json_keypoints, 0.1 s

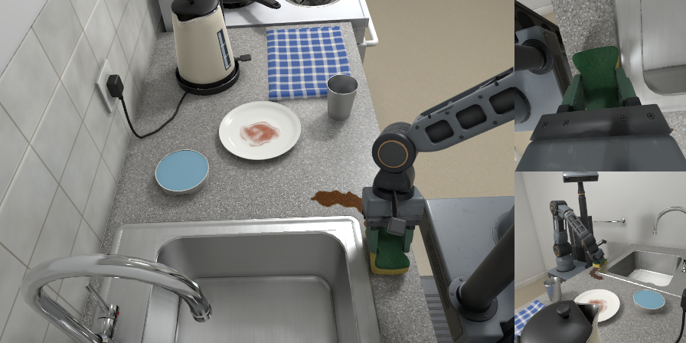R 10 333 40, -46 0 -89, 2 100 0, 47. Camera -361 537 724, 63 4 -78, 0 -100 -6
{"arm": {"points": [64.6, 332.7, 147.0, 9.0, 299.7, 40.5, 10.1, 366.9, 40.3]}}

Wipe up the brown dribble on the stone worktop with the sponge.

{"arm": {"points": [76.6, 332.2, 133.0, 21.1, 300.1, 26.4, 22.2, 365.7, 26.2]}}
